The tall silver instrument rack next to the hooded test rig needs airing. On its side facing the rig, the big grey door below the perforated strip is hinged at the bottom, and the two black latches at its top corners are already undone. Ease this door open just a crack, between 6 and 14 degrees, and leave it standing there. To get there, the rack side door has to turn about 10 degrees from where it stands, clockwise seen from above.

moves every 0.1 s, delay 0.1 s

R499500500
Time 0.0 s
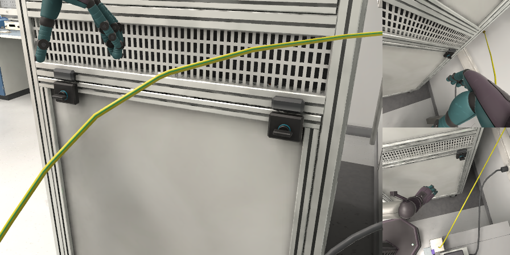C523 R450531403500600500593500537096t515488623i521606624m504606625r487607622l472604602e350460431

R503502501502501499500
R509505502506503499500
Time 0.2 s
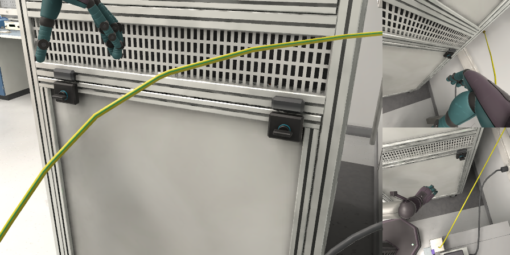C523 R450531403500600500593500537096t515488623i521606624m504606625r487607622l472604602e350460431

R518511504511506498500
R526515506515508497500
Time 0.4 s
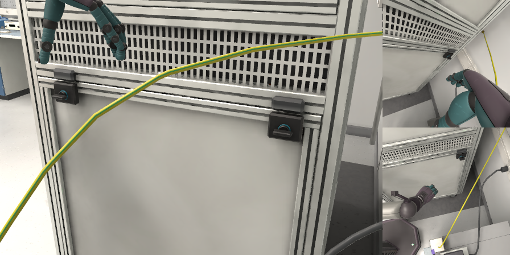C523 R451532404501600504594498535096t515488623i521606624m504606625r487607622l472604602e351460430

R531519508518510496500
R532520509519510496500
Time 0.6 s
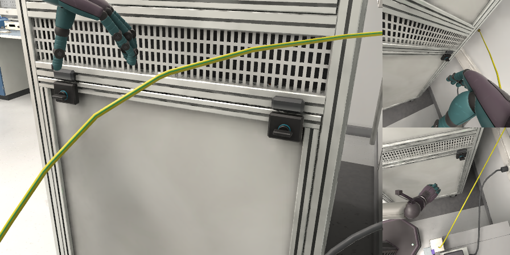C523 R457535406503599514595493530096t515488623i521606624m504606625r487607622l472604602e355460429

R533521509520510496500
R533521508520510497500
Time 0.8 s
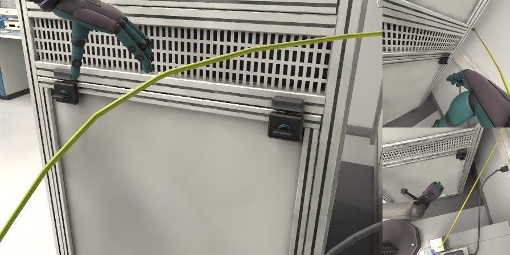C523 R463538408506597525597488523096t515488623i521606624m504606625r487607622l472604602e361461427

R534521507520510497500
R534521507520510497500
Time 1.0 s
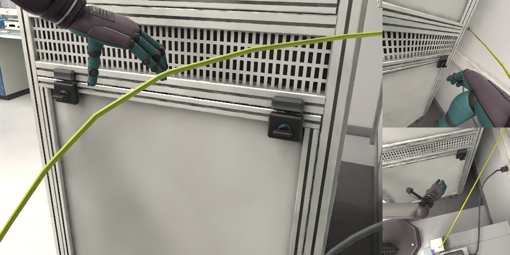C523 R469542410509593536598484515096t515488623i521606624m504606625r487607622l472604602e367463424

R534521508520509497500
R535522507520509497500
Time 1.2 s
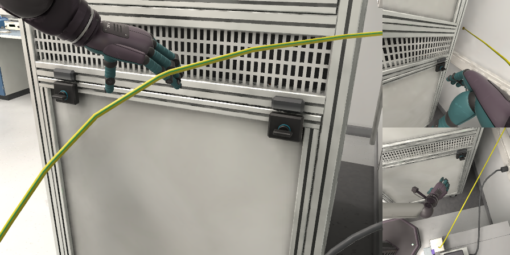C523 R475546412513588546598481508096t515488623i521606624m504606625r487607622l472604602e373465421

R535522507521509497500
R536522507521509498500
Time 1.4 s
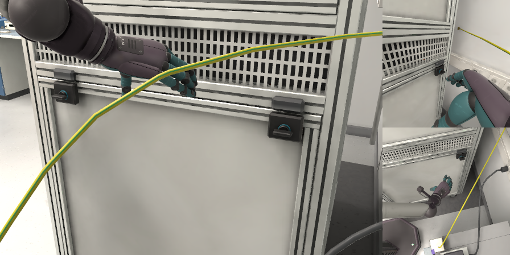C523 R482549413517581556598480500096t515488623i521606624m504606625r487607622l472604602e379468418

R536522506521508498500
R536522506521508498500
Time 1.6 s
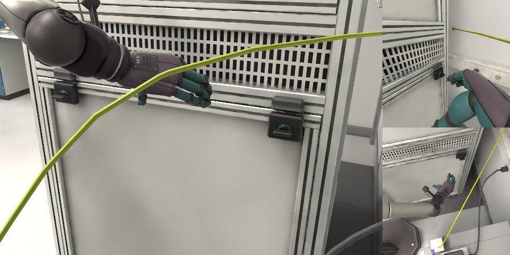C523 R489553415521573565598479492096t515488623i521606624m504606625r487607622l472604602e385471414

R536522505521507498500
R537522505521507498500
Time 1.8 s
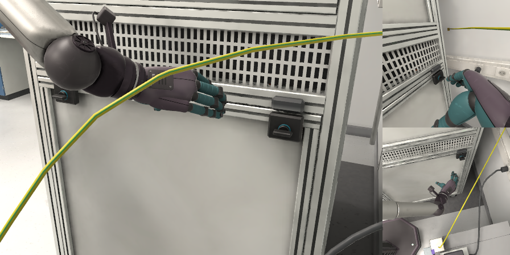C523 R496557416524564573597480485096t515488623i521606624m504606625r487607622l472604602e392476410

R537522505522507499500
R538522504522507499500
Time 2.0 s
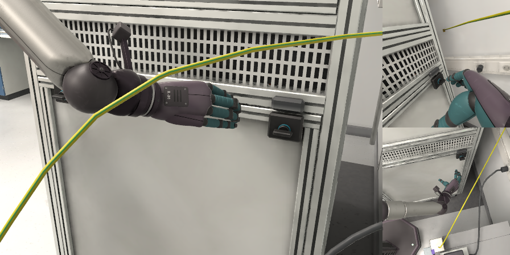C523 R503560417528554580596481479096t515488623i521606624m504606625r487607622l472604602e398482407

R538522504522506499500
R539522504522505499500
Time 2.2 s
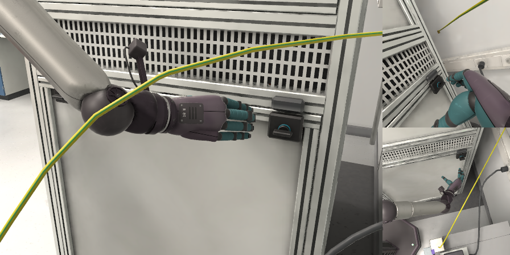C523 R510564418531543585595485473096t515488623i521606624m504606625r487607622l472604602e404489403

R539522503522505499500
R540522503522505499500
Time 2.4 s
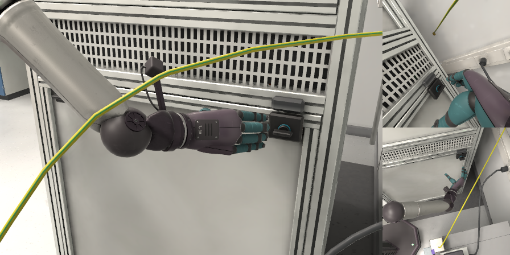C523 R517567419533531589594488469096t515488623i521606624m504606625r487607622l472604602e409497400

R538520502521505499500
R535518502519504500500
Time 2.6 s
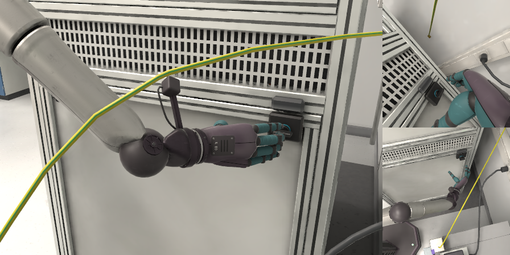C523 R524571420536519591593492465096t515488623i521606624m504606625r487607622l472604602e415506398

R528514501515503500500
R521510501512502500500
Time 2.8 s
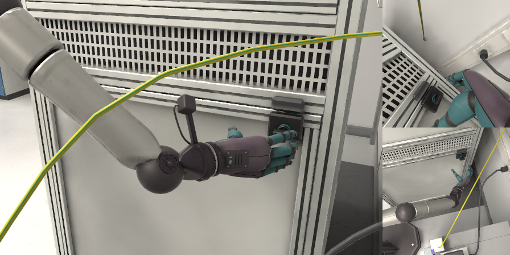C523 R531574420538508592593497462096t515488623i521606624m504606625r487607622l472604602e419515396

R513506501
R506502501504501500500
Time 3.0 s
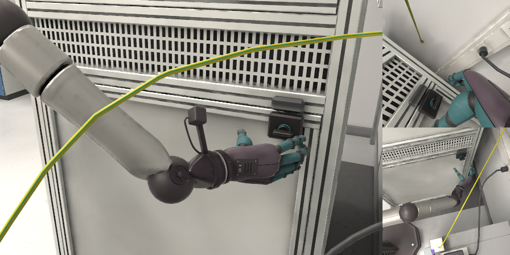C523 R535576420539502592592499461096t515488623i521606624m504606625r487607622l472604602e421521396

R501500501
hold
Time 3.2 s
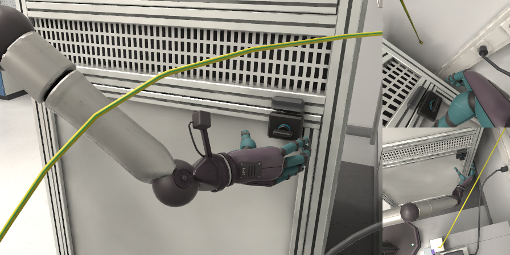C523 R536576420539500592592500461096t515488623i521606624m504606625r487607622l472604602e422524396

hold
R498499501
hold
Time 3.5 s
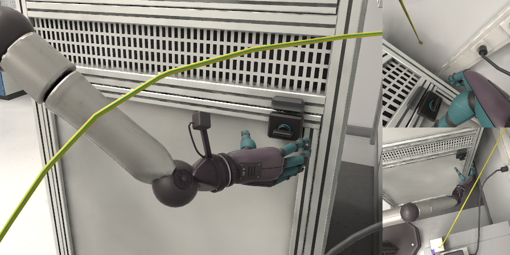C523 R536576420539500592592500461096t515488623i521606624m504606625r487607622l472604602e422524396

R500499504t500501500r500497500l500498501
R505499513t500506502i500497501m500498500
R510500524t500505501i500495501m500495500r500495500l500497501
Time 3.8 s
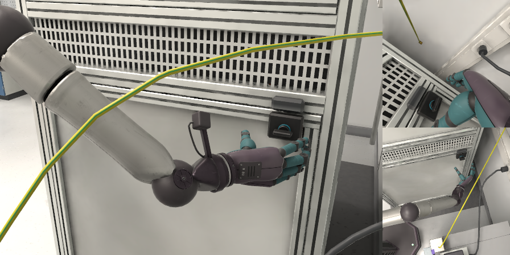C523 R536576420539500592592500461096t515488623i521606624m504606625r487606622l472604603e422524396

R515501533499500499500m500495500
R516501537t500505501i500498501m500499500r500496500l500497502
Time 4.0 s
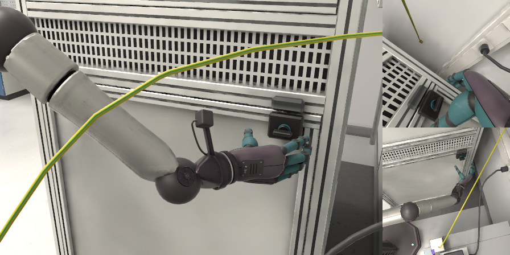C523 R538576424539500592592500461096t515492624i521602625m504604625r488603622l472602603e423525398

R515500535t500514502i500494502m500497501r500497500
R512499530t500504500i500495500m500495500r500495500l500496502
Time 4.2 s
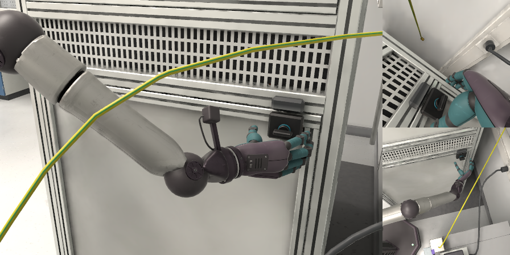C523 R541577430539500592592500461092t515494624i521601625m504602625r488600622l472601604e425527401

R508499521i500498499
R504498514i500500499m500496500r500498500
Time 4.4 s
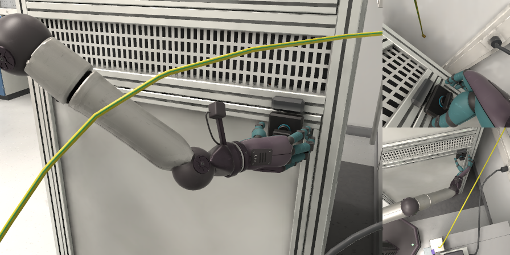C523 R543577435539500592592500461080t515502626i521596627m504599626r488598622l472598606e426528404

Rt500499500i500502500m500499500
Rt500506501i500498501m500498500
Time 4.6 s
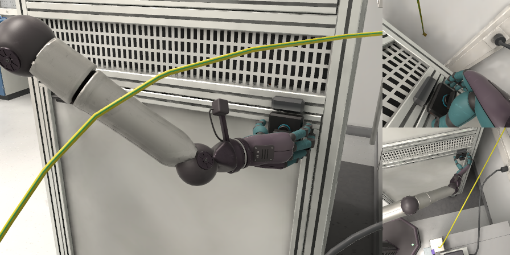C523 R545577438539500592592499461083t515499625i521596626m504597625r488596622l472597606e427529405

Rt500502500i500499500m500500499
Rt500507500i500496500m500498500r500496500l501496502
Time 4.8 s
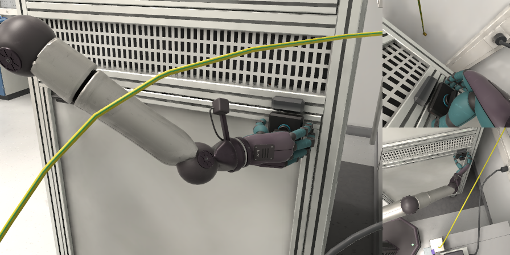C523 R545577439539500592592499461081t515500625i521597626m504596625r488596622l472597606e427529406

Rt500507499i500492499m500489500r500488500l501487503
Rt500509499i500491499m500488500r500488500
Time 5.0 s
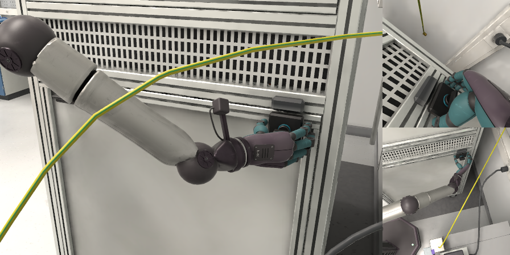C523 R545577439539500592592499461077t515503625i521594626m504595625r488595622l472596607e427529406

Rt500496500i500491500m500490500r500499500l500493501
R498499501t500509501i500499501m500499500r500499500l500503500
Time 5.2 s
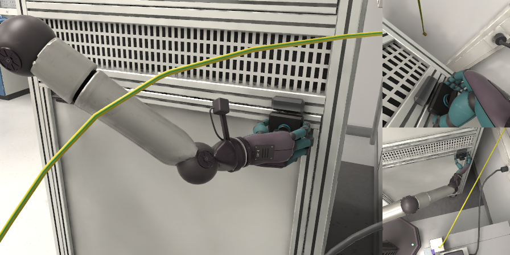C523 R545577439539500592592499461069t515506624i521589625m504589625r487589622l473585609e427529406

Rt501524499i500494501m500498500r500498500
Rt502536495i500488500m500495499r500496500l500503500
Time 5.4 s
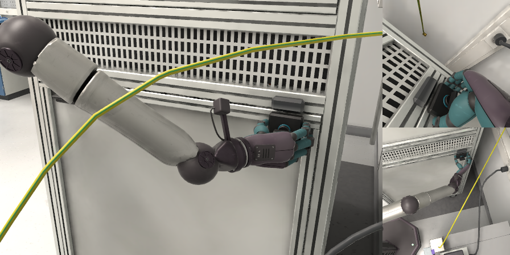C523 R545577439540500592592499461069t515504625i521588626m504588626r488589622l473585609e427529406

Rt502532495i499486500m500492499
Ri499484499m500490499l500499500
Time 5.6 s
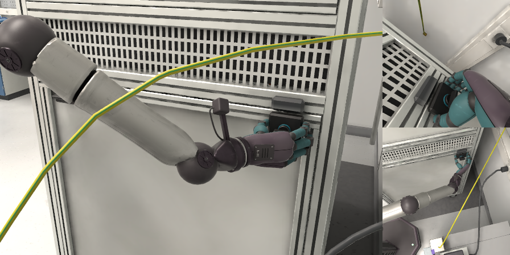C523 R545577439539500592592499461067t515508625i521589626m504590626r487590622l473588609e427529406

hold
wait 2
R497499496501501500500
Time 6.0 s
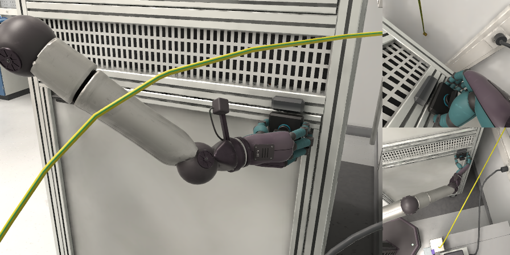C523 R545577439539500592592499461066t515508625i521589626m504589625r487589622l473587609e427529406

R494499491501502500500
R489499482500503501500e495490493
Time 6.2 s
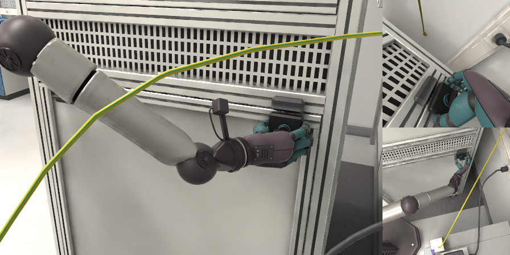C523 R545577439540500592592499460066t515508625i521589626m504589625r487589622l473587609e427529405

R485499475500505501500e493486490
R480499467500506500500
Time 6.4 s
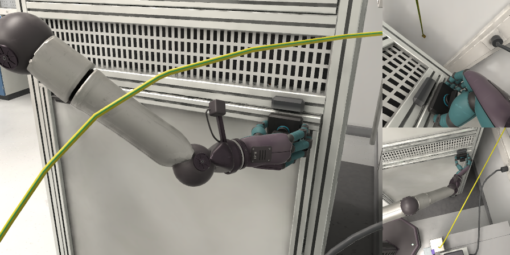C523 R543577436541500591591499459066t515508625i521589626m504590625r487590622l473587609e426527404

R477499464500507500500
R476499463500507500500
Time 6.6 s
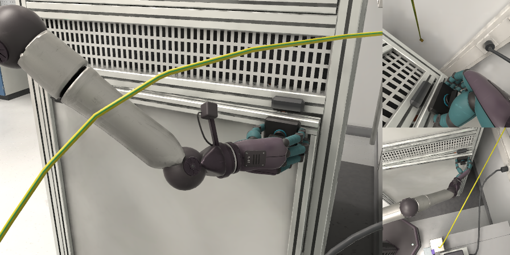C523 R540577430545500589589499455066t515508625i521589626m504590625r487590622l473587609e425524402

R477499465500507501500
R479499470500506500500
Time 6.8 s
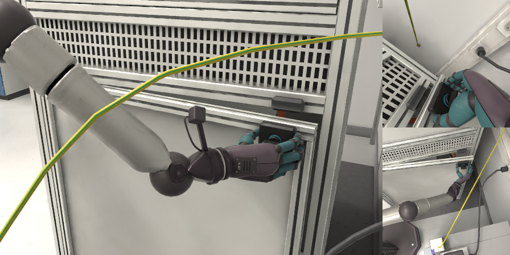C523 R536577423549500587587499451066t515508625i521589626m504590625r487590622l473587609e422521398

R481499474500505500500
R485500480500504500500
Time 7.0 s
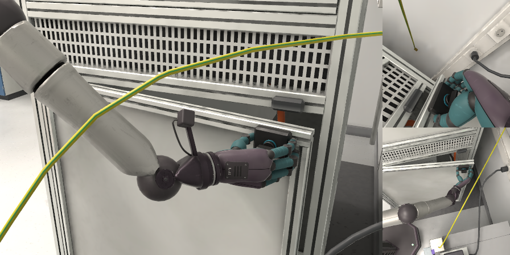C523 R533577417552501585585499448066t515508625i521589626m504590625r487590622l473587609e420519395

R488500486
hold
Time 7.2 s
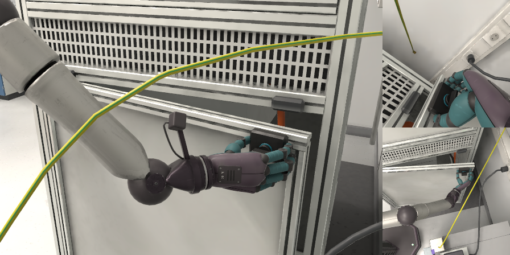C523 R530577414554501584584499446066t515508625i521589626m504589625r487589622l473587609e418517393

hold
hold
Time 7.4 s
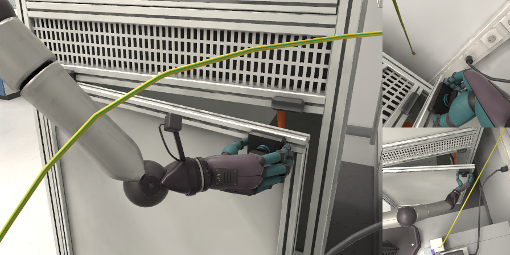C523 R529577412555501584584499445066t515508625i521589626m504590625r487590622l473587609e418517392

hold
Rt500516499i500492500m500495500r500497500
Rt499500500i500499500m500499500r500499500
Rt500498500i500502500m500502500r500502500l500501500
Rt500496500i500504500m500504500r500504500l500504499
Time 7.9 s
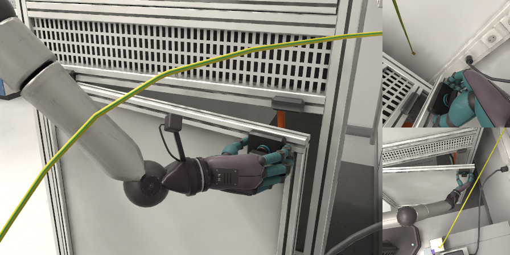C523 R530577412555501584584499445069t515506625i521590625m504590626r487590622l473587609e418517392

Rt500491500i500508500m500508500r500508500l500509497
Rm500506500r500505500
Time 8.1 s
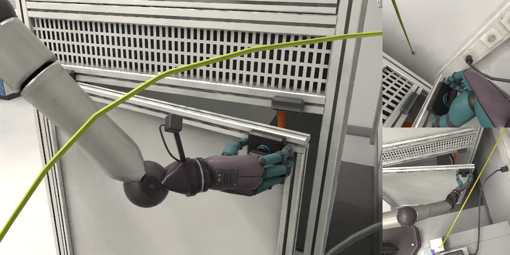C523 R530577412554501584584499446074t515504625i521593626m504593626r487593622l473590609e418517392

Ri500501500m500502500l500506498
Rl500502500
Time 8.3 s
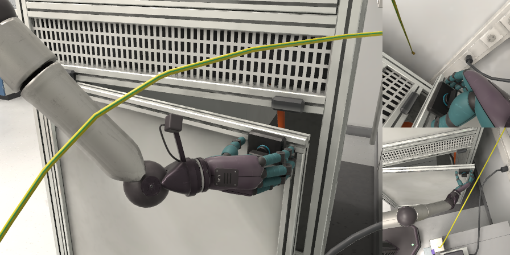C523 R530577412554501584584500446085t515497625i521598625m504597626r487597622l473596606e418517392

R497498498t500497500i500502500m500502500r500503500l500503499
R494498493i500503500
R488498486t500496500i500505500m500505500r500505500l500504498
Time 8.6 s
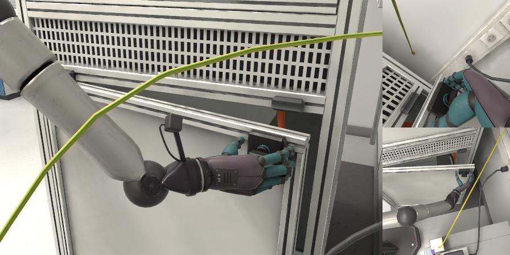C523 R529577412554501584584500446087t515496625i521597626m504597626r487597622l473597606e417517392

R480499479m500503500
R473499476t500496499i500503499m500504500r500505500l500504498
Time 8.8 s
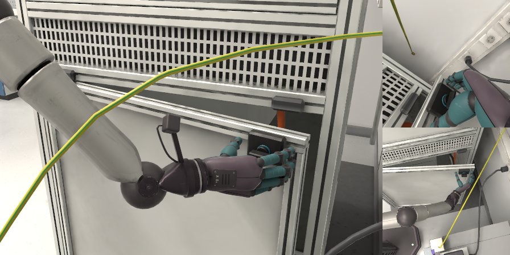C523 R528577410555501584584499445092t515494625i521601626m504600626r487600622l472600605e417516391

R467499477
R468498482t500496499i500504499m500504500r500504500l499503498
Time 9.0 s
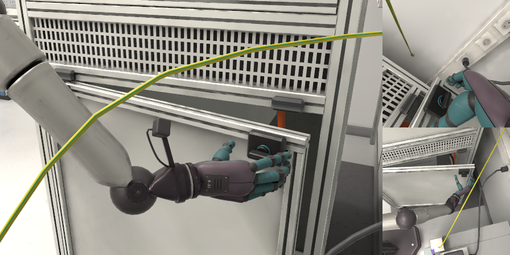C523 R524577406555501584584500445096t515492624i521602625m504602626r487603622l472602604e415515389

R473499488
R482499493
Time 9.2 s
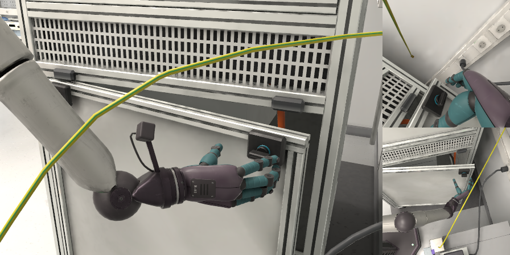C523 R518577402555501584584500445096t515489624i521601626m504604626r487606622l472603603e412512387

R490500497
hold
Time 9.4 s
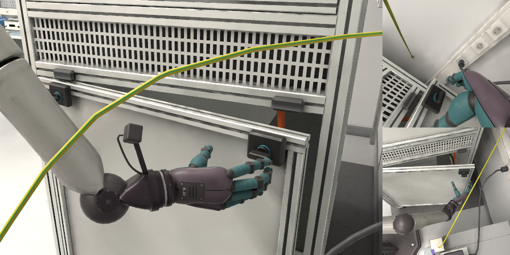C523 R515577400555501584584500445096t515488623i521604625m504606626r487607622l472601604e410511385

hold
hold
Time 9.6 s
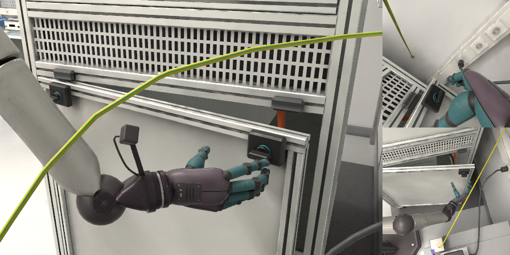C523 R514577400555501584584499445096t515488623i521604625m504606626r487607622l472601604e410511385

hold
hold
R497498501
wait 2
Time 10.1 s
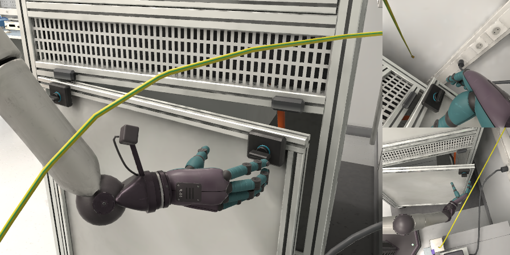C523 R514577400554501584584500446096t515488623i521604625m504606626r487607622l472601604e410511385

hold
hold
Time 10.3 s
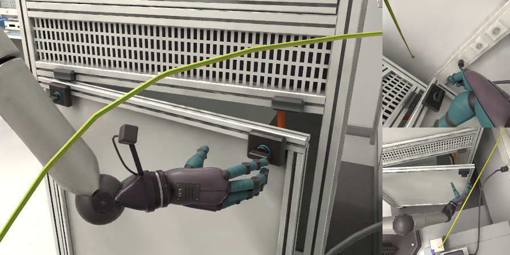C523 R514577400555500584584500445096t515488623i521604625m504606626r487607622l472601604e410511385

hold
hold
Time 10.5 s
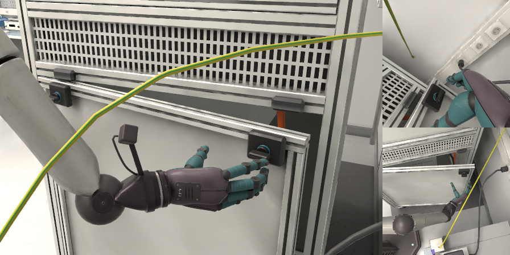C523 R514577400555500584584500446096t515488623i521604625m504606626r487607622l472601604e410511385

hold
hold
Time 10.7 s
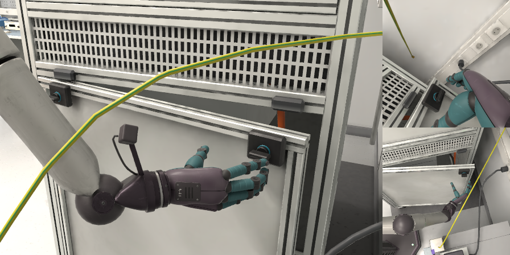C523 R514577400554501584584499446096t515488623i521604625m504606626r487607622l472601604e410511385

hold
hold
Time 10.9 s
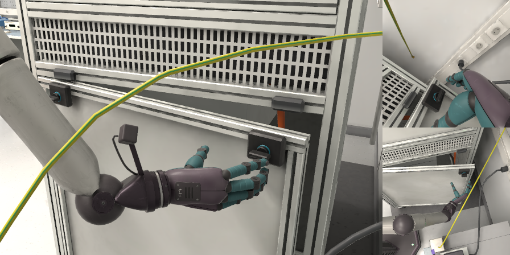C523 R514577400554501584584499446096t515488623i521604625m504606626r487607622l472601604e410511385

hold
hold
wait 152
done
